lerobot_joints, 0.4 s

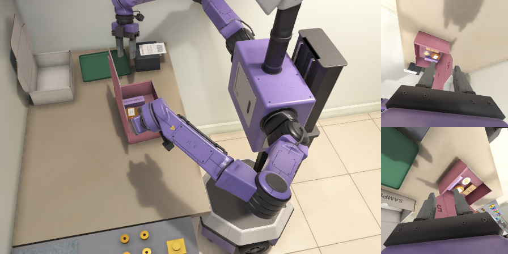R joints 140 61 51 93 -21 -98 -1, 518 -301 174, 8 37 -93, -83 54 14, 43. L joints 123 53 77 106 -34 -75 0, 501 100 207, 19 -56 -81, 95 32 0, 44. Torso joints 602. Base. Camera 526 818 1047, -16 -62 -77, -98 20 4
{"right_j1.pos": 139.8, "right_j2.pos": 61.2, "right_j3.pos": 50.6, "right_j4.pos": 92.6, "right_j5.pos": -20.5, "right_j6.pos": -98.2, "right_j7.pos": -1.5, "right_grip.pos": 46, "left_j1.pos": 122.6, "left_j2.pos": 53.4, "left_j3.pos": 77.4, "left_j4.pos": 106.3, "left_j5.pos": -34.4, "left_j6.pos": -75.2, "left_j7.pos": 0.3, "left_grip.pos": 47, "t1.pos": 602.0, "forward.pos": 0.0, "left.pos": 0.0, "turn_left.pos": 0.0}

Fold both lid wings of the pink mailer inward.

{"right_j1.pos": 129.6, "right_j2.pos": 55.8, "right_j3.pos": 57.5, "right_j4.pos": 72.0, "right_j5.pos": -3.7, "right_j6.pos": -110.7, "right_j7.pos": -32.3, "right_grip.pos": 46, "left_j1.pos": 119.3, "left_j2.pos": 48.9, "left_j3.pos": 79.2, "left_j4.pos": 97.5, "left_j5.pos": -28.5, "left_j6.pos": -79.6, "left_j7.pos": -9.4, "left_grip.pos": 47, "t1.pos": 602.0, "forward.pos": 0.0, "left.pos": 0.0, "turn_left.pos": 0.0}
